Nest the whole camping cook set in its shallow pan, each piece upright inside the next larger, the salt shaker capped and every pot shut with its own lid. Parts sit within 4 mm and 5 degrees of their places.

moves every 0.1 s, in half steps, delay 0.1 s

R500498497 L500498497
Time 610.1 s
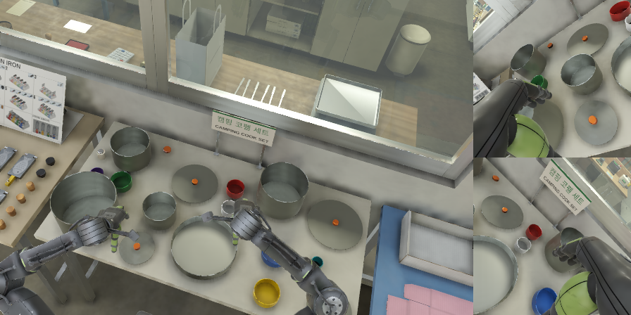C552 R527778402500600501511499599096t515488623i521606624m504606625r487607622l472604602e584762341 L435801403501600501488501401096t515512623i521394624m504394625r487393622l472396602e368785354

R500494497 L500494497
R500486497e500488500 L502486499e500488500
R500474497e500476500 L502474499e500476500
R502464499e500466500 L502462499e500466500
R502456499e498460501 L500454497e501460502
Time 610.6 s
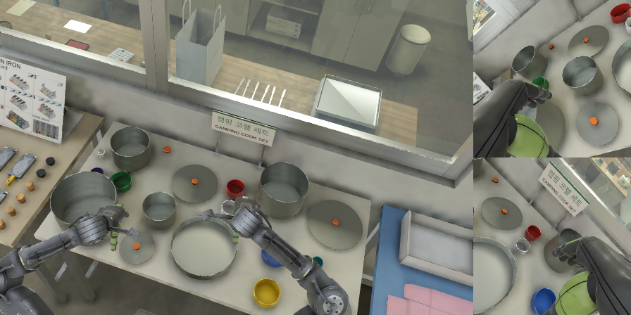C552 R527773402500600500511500599096t515488623i521606624m504606625r487607622l472604602e584757341 L435796403501600500488501401096t515512623i521394624m504394625r487393622l472396602e368780354

R500446497e497454500 L500446497e502454503
R500450497e498456501 L500450497e501456502
R500454497e500458500 L502454496e500456500
R502456496e500458500 L502456496e500458500
R502456496e500458500 L502456499e500458500
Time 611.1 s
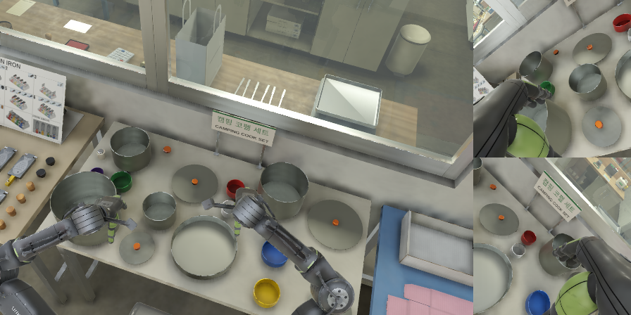C552 R527761402500600500511500599096t515488623i521606624m504606625r487607622l472604602e583748341 L435784403501600501488501401096t515512623i521394624m504394625r487393622l472396602e368771354

R500460497e500460500 L502460499e500460500
R502460499e500460500 L500458497e500460500
R502458499e500460500 L500458497e500460500
R500458497e501460502 L500460497e500460500
R500456497e501458502 L500458497e500458500
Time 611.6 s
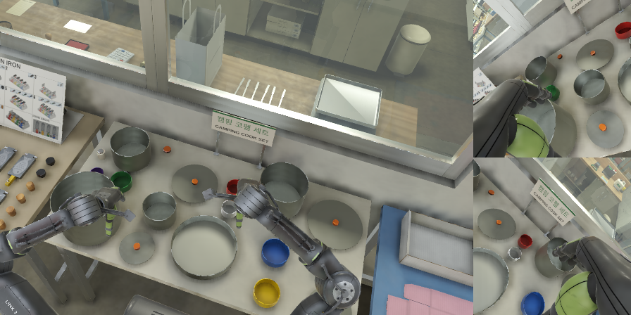C552 R527749402500600500511500599096t515488623i521606624m504606625r487607622l472604602e583734341 L435772403501600500488500401096t515512623i521394624m504394625r487393622l472396602e368757354

R502454496e500456500 L500454497e500456500
R502456496e500458500 L500454497e501458502
R502458496e500460500 L502456496e501458502
R500458497e500460500 L503456498e501458502
R502460499e500460500 L502458499e500460500
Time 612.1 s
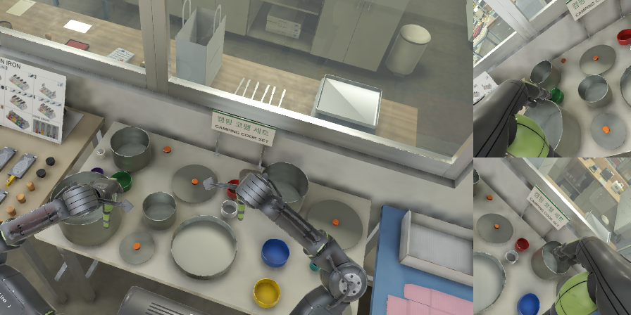C552 R527738402500600500511500599096t515488623i521606624m504606625r487607622l472604602e583722341 L435760403501600500488501401096t515512623i521394624m504394625r487393622l472396602e368745354

R500466497e501464502 L500468497e497464500
R500478497e504474502 L500478497e496474498
R500490497
hold
hold
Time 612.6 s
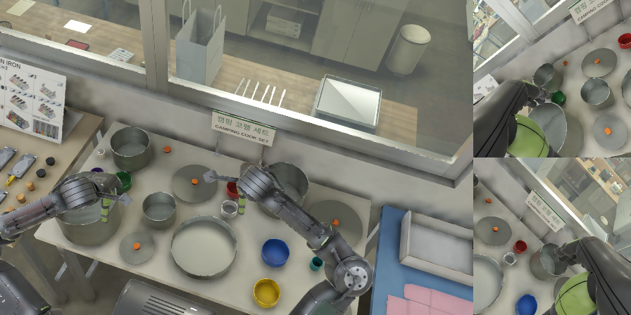C552 R527733402500600500512500599096t515488623i521606624m504606625r487607622l472604602e584717341 L435756403500600500488500401096t515512623i521394624m504394625r487393622l472396602e368740354

hold
hold
hold
B507505502
B518514506
B529524510
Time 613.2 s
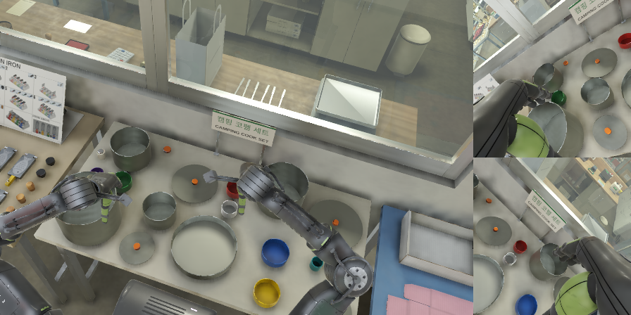C552 R526732403499600501511499599096t515488623i521606624m504606625r487607622l472604602e581717345 L434755404500600501489501401096t515512623i521394624m504394625r487393622l472396602e365740357

B538531512
B544535514
B544535514
B540532513
B533527511
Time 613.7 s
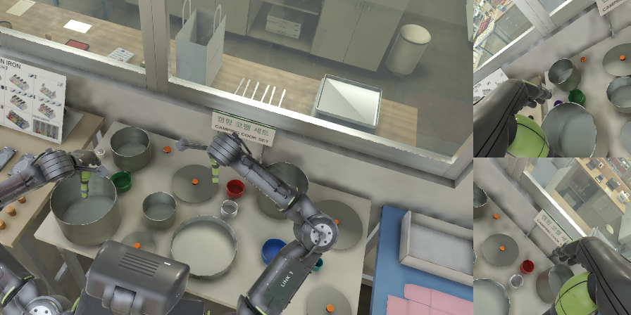C552 R503734431500600500506500600096t515488623i521606624m504606625r487607622l472604602e563717374 L412756427501600500494500400096t515512623i521394624m504394625r487393622l472396602e347740375

B524519508
B512509504
hold
hold
hold
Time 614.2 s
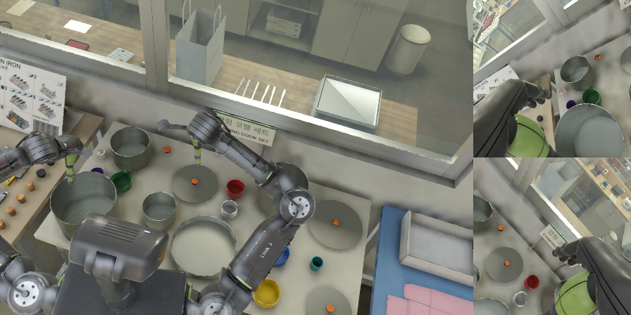C552 R495733440500600500504500600096t515488623i521606624m504606625r487607622l472604602e558717382 L404756434501600500496500400096t515512623i521394624m504394625r487393622l472396602e341739380

hold
hold
hold
hold
hold
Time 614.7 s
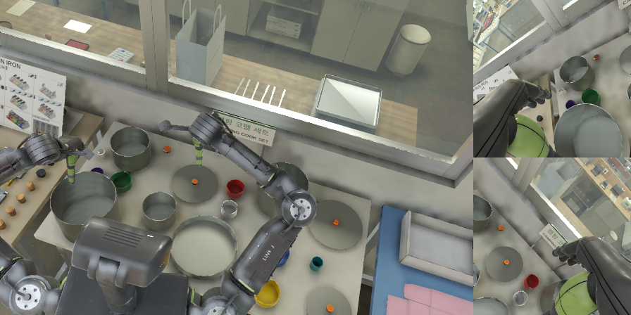C552 R495733440500600500504500600096t515488623i521606624m504606625r487607622l472604602e557717383 L404756434501600500496500400096t515512623i521394624m504394625r487393622l472396602e341740380

hold
R492506496500494500500t500502501i500498501m500498500r500498500l500498501 L496502498501508502500t500498501i500502501m500502500r500502500l500502501
R479516499499486498500t500512501i500488501m500488500r500488500l500491505 L488510504501516502500t500489501i500512501m500512500r500512500l500509505
R463528501500478497500t500511501m500488500r500488500l500492504 L479518509500524503500m500512500r500512500l500508504
R452534500502470496500t500513500i500488500m500488500r500489500l501493503 L475522510500532503500t500487500i500512500m500512500r500512500l501507503
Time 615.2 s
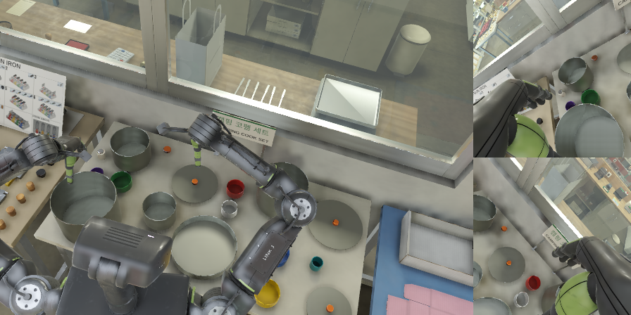C552 R493735439500600500497500600088t515495624i521597626m504599625r488599622l472599605e556718384 L403757434499600501487501401088t515505624i521403626m504401625r488401622l472401605e339742377

R448538498501468494500t500511500i500489500m500488500r500488500l501490503 L472524509500536503500t500488500i500511500m500512500r500512500l501510503
R448540498500468497500t500506500i500497500m500498500r500493500l500496502 L471524508501536502500t500494501i500503500m500502500r500507500l500505502
R448542498500466497500t501521499i500489500m500493500r500494500l499497500 L471524508502536503500t501479499i500511500m500507500r500505500l499503500
R448542498502466496500t500507500i500497500m500498500l499500499 L472526509502536503500t500493500i500503500m500502500r500502500
R449542499502466496500t501521497i500489499m500492499e482518522 L472526509502538503500t501479497i500511499m500507499
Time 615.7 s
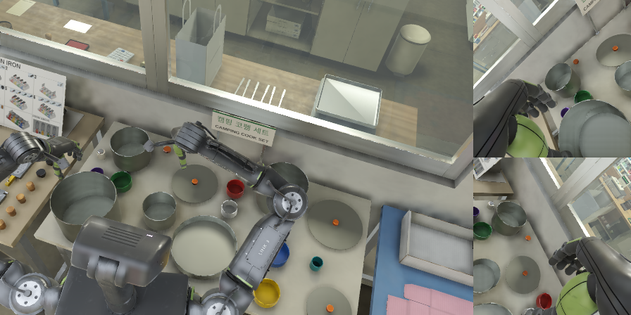C552 R478747440505600502467500594055t515515624i521583626m504587625r488586622l473586610e552724391 L394765438496600502456501410055t516485625i521417626m504413625r488414622l473413610e333749370

R449544499502466499500t499492500i500503500m500499500l499503499 L472526509502538503500t499508500i500498500m500501500
R449544496502466499500 L472526509502536503500
R449546496503466498500i500505500 L473528508502536503500
R449546499503466498500 L472528506504538502500i500498500
R448548498503466498500 L473530508504538502500
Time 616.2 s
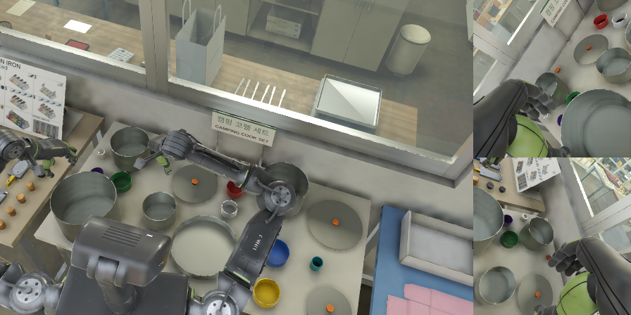C552 R463759440507600506438500579059t514510624i521584625m504584625r488585622l473584611e546731398 L386773441495600506428500431059t515490624i521417626m504416625r488415622l472413609e331754366

R449548496503466498500 L472530509504536502500
R450548498503468498500 L472530509504536502500
R449550499503468498500e468528520 L471532508505536504500
R448554498503466498500 L471534508505538504500e505506506
R449556496504466499500 L471534508504538502500e506506511
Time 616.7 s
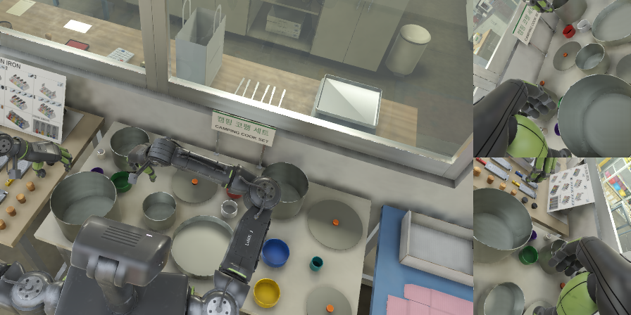C552 R448774440508599510417501556059t514510624i521584625m504584625r488585622l473584611e537739404 L377782444495599511409500459060t515490624i521416626m504416625r488415622l472413609e331757366

R450556498504466499500 L472534509506536501500e505508516
R450560498504466499500 L472540509506536501500e508512517
R449564496504466499500 L472540509506538501500e510508523
R449572496504468499500 L472544509504538502500e515512529
R452578497503468500500 L472550509504536502500
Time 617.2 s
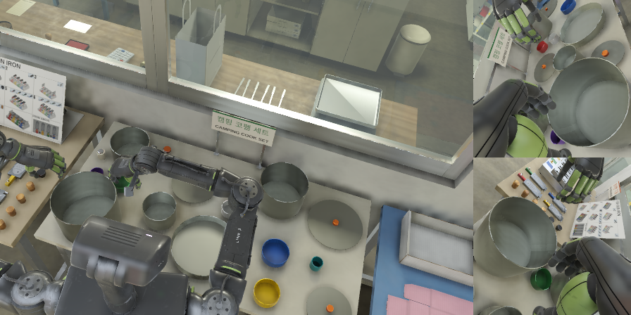C552 R433791440505599516403501526059t514510624i521584625m504584625r488585622l473584611e526751408 L368793447500599516400501494060t515490624i521416626m504416625r488415622l472413609e333759371

R463582498503474500500 L472564509504534499500
R475580497503482500500 L478570507504530499500
R488562497503490500500 L487562503503518500500
R496542495 L496546498
R502520496 L502522496
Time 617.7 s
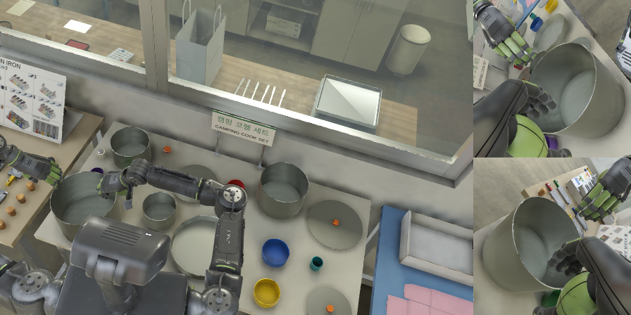C552 R425811441502598519400501508059t514510624i521584625m504584625r488585622l473584611e521763409 L362811449504598518402501518060t515490624i521416626m504416625r488415622l472413609e336765375

L503504498501500502500
hold
hold
hold
hold
R503496498
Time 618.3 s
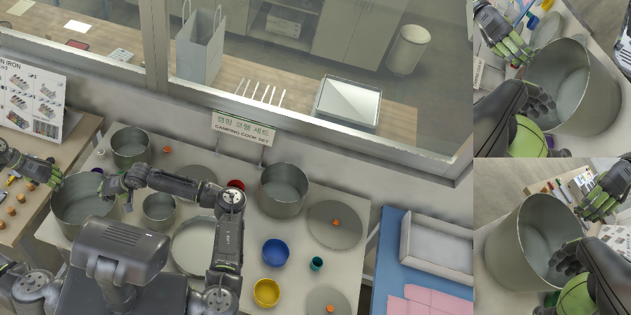C552 R425813441502598519400501509059t514510624i521584625m504584625r488585622l473584611e521764409 L362813449503598519402500518060t515490624i521416626m504416625r488415622l472413609e336765375

L504494495
R505496496
hold
L503496498
hold
R500504497501498502500 L502504499
R500518497 L502520499
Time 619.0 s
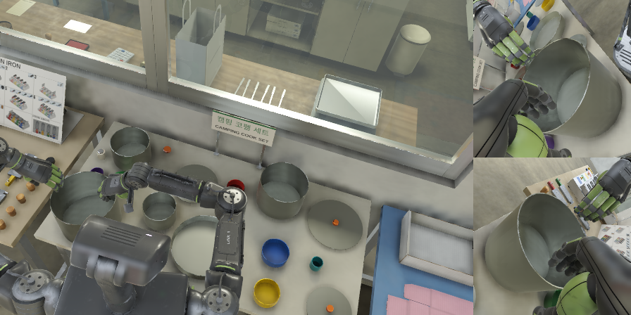C552 R425813440502598519400500508059t514510624i521584625m504584625r488585622l473584611e521764409 L362812449503598519402500518060t515490624i521416626m504416625r488415622l472413609e336765375

R503530498 L500534500
R503538498e500518497 L500542500
R505538496501500502500e499518498 L499544498e505510506
R509538495e505522496 L494540499
R515530493e508518497 L490528500
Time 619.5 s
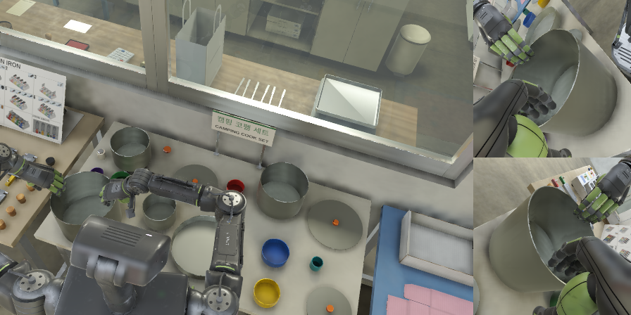C552 R426822440501598520400499508059t514510624i521584625m504584625r488585622l473584611e522769408 L362823450503598518402500518060t515490624i521416626m504416625r488415622l472413609e337768376

R521516494 L484516499
R522504496 L483504501
R522502496 L483498501
R520502497l499501499 L484498499
Rl500499499 L489498499501498502500r500503500
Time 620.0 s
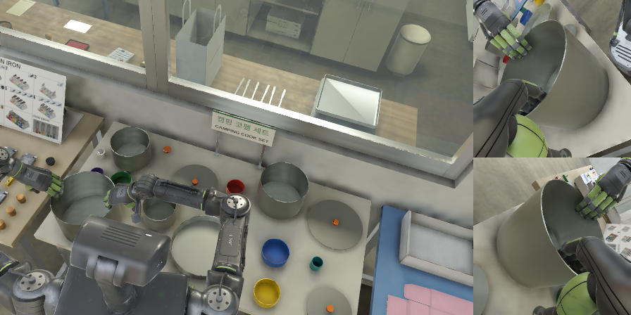C552 R429825439500598520400499507061t514510624i521586625m504585625r487586622l473589609e526770407 L358827450504598518402500519062t515490624i521414626m504414626r487412622l472409608e338769377

Rl500494500 Li500503500r500505500
Ri500496500m500497499l499497499 Li500504500m500503500l500506502
Ri500495500r500497500l499496499 Li500505500m500504500r500506500
R510494500i500494500r500496500 L490492497r500507500l501508502
R507482499m500496500l499497500 L490478497i500506500m500504499r500507500l501509503
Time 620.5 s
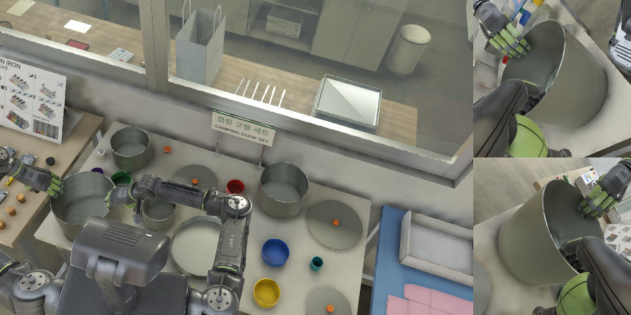C552 R430825439500598520400499507063t514509624i521588625m504587625r487588622l473589607e526770407 L358827450504598519402500520062t515491624i521413625m504414626r487412622l472409608e338769377

R509464498i501493500m500495500r500495499l499496501 L495460496m500504499r500507500l501510503
R515446496i501492500r500494499 L499442496m500504499r500507499
R529434495i501491500m501494499l498495502 L511432491i500505500r500507499l501509502
R548428490r501494500 L529424488
R566430487i500491500r501494500l498494502e555460490 L546426484
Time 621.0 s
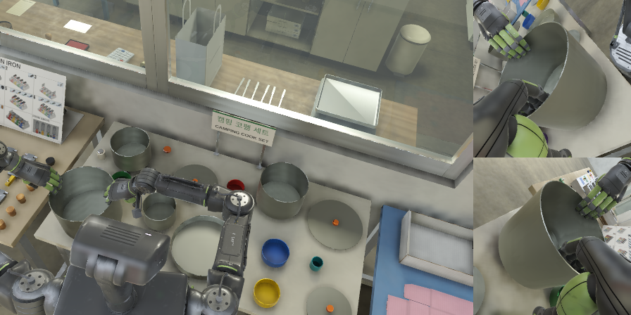C552 R432813439501598520400499507062t514509624i521587625m504586625r487587621l472589608e530763407 L361815449504598519402500520060t515491624i521415625m504416625r487415622l473412609e336765375

R581438483i500491500r501493500e568464483 L558434483i500505499m500503500l500508501
R589450481i500491500m500494500l498496501e577476476 L565446480500496500500
R594460480497502500500i500490500l499495502e579484472 L571456478
R597468478e581490465 L573464476
R598472477l499493502e581490457 L574470478e500494500
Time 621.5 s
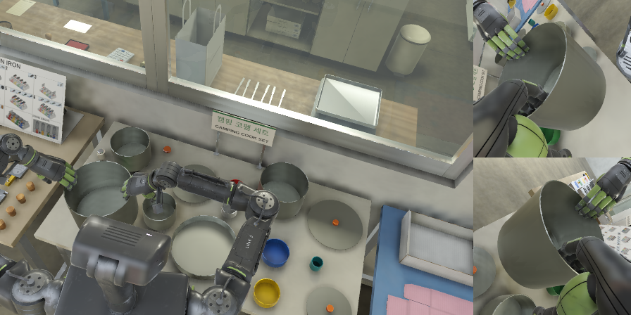C552 R452800434500598520400499506061t514509624i521586625m504585626r488586621l472589609e550757401 L381801445503598519402499521060t515491624i521415625m504416625r487415621l472413609e336762375

R601480477i500490500m501494499r500493500 L577476478i500506500e505492509
R601484477l499492502 L578480477
R604484478 L580482479
R604490478i500490500 L580488479500494500500i500507501
R603494476 L578490480m500503500l500508501
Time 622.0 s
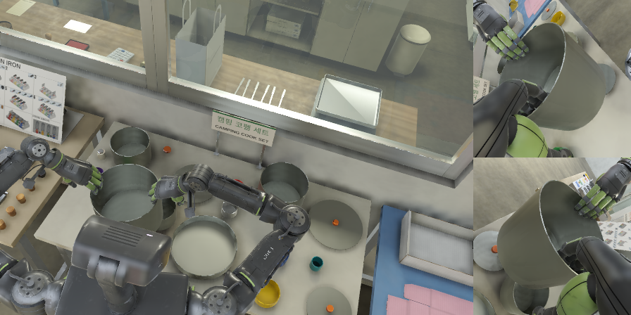C552 R476796429500598520400499506060t514509624i521585626m504584626r488585622l472588609e569757387 L405797439504598519402500520061t515491624i521414625m504415625r487415621l472413609e339761380

R603496476l499492501 L577494478
R604498478i501490499m500495499r500494499e560500421 L578496477i500508500e523496530
R604500478 L580498479503496500500r501507500e529496534
R603502476 L578500480e533498535
R603506476 L577506478e535496536
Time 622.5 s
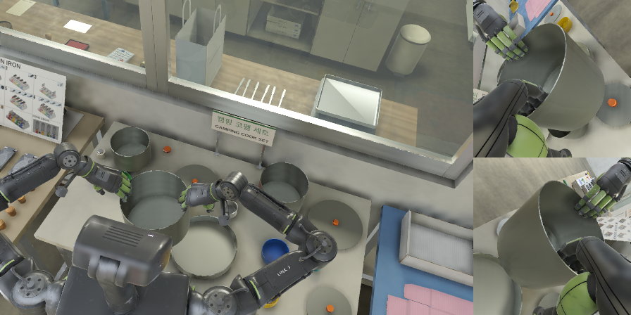C552 R500796423500598520400499506060t514509624i521584626m504584625r488584621l472587609e584758367 L430796433503598519402499521061t515491624i521414626m504415626r488415622l472413609e347760390

R603510476i500491499l499492502 L575510480i500509499m501504499
R603512476 L575512480l500509502
R601514477 L574514481i500510499r500508500
R600520478 L574522481500494500500
R595528479m500496499l499491501 L566528484
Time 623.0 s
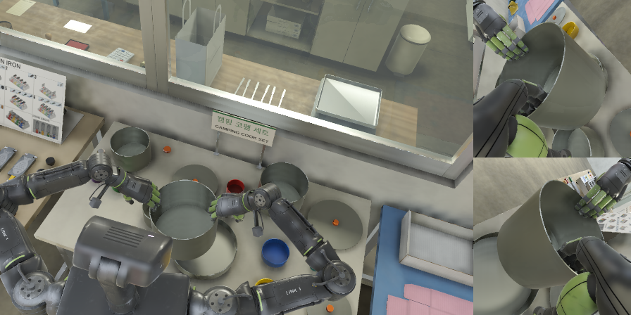C552 R524800417500598520400499506060t514509624i521584625m504584625r488585621l472587609e591759347 L454800428504598519402500520061t515491624i521415625m504415625r488415622l472413609e362761402

R584536481r499495500 L555536486i500510500
R563540487500504500500i500490499 L535542490r500508499
R537538492l499491502 L509540498m500504500
R520528497m500496499r500495500l499490502 L491530502i500511500
L482514503
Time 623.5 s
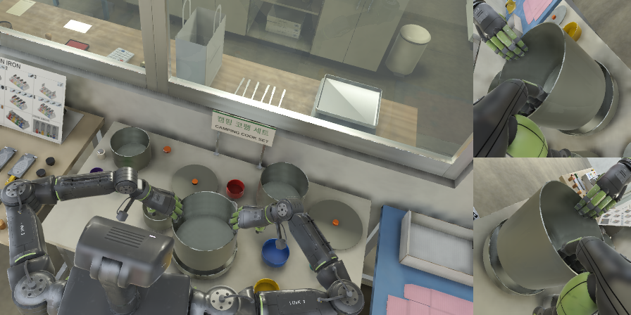C552 R538810414500598520400499505060t514509624i521584625m504584625r487585622l471587609e592760339 L468810424504598518402500520060t515491624i521415625m504416625r487415622l472413609e370766406

R512500499l499490502 Lr500507499e488496494
Li500511499
Rr501495499l498490502
L485500504501496502500m500504499l500509501
Rm500496500l499489502
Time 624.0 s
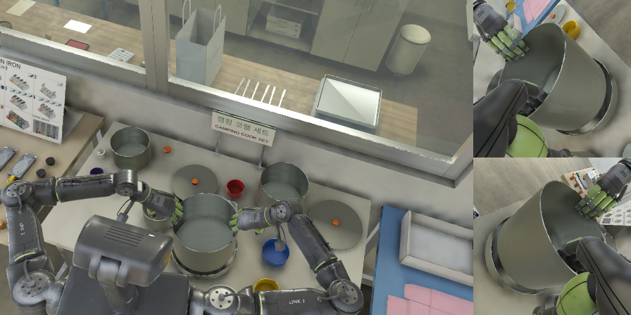C552 R538811414500598520400499505060t514509624i521584625m504584625r487585622l471587609e592759339 L468812424504598518402500520060t515491624i521415625m504416625r487415622l472413609e370766406

hold
R513498500 Lm500503500
R515508503498506501500l500489501 L485508507
R516522505497506502500i500490500r500496500 L487518513500496503500
R517534502 L487530510
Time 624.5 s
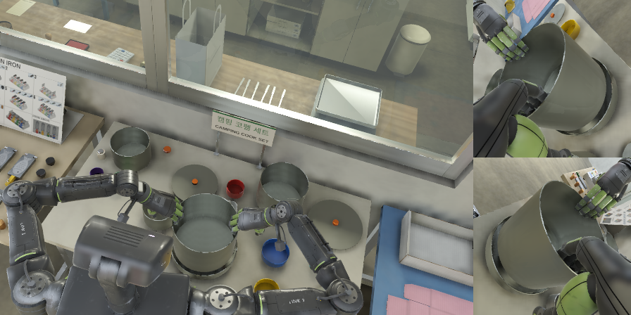C552 R538814415499598519400498505060t514509624i521584625m504584625r488584621l471587609e592760340 L468814425503598518402499520060t515491624i521416625m504416625r487416622l472414609e371766407

R516538501l501489502 L486538505498496501500
R514532499 L484536505
R513524497l499489502 L482526503m500502500r501506499
R513512497l500489502 L482514503
hold
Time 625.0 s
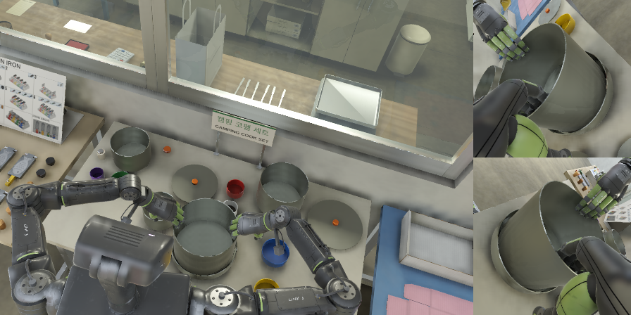C552 R538822415499598518400498506060t514509624i521585626m504584625r488585621l471587610e592761341 L468822425503599517402499521060t515491624i521416625m504416625r488416621l472414609e372771406

Rl500489501
Rm501496499
R513498500i501489499r500496500 Lm500502499
R513500500 L482504503
R513504500499504498500 L482510503
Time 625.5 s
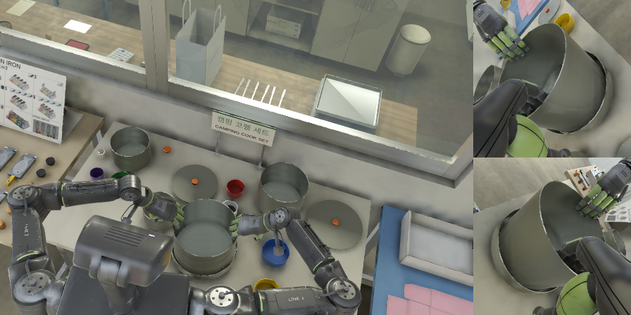C552 R538822415499598518400498506060t514509624i521584625m504584625r488584622l472586609e592762341 L468822425503598517402499520060t515491624i521416625m504416625r488416621l472414609e372771406

R513508500i500490499m500497500r500497500 L484512505500496500500r500505500
R514508499 L484512505
R514504499
hold
Rr500498500 Li500511500m500502500r500505500l500508502
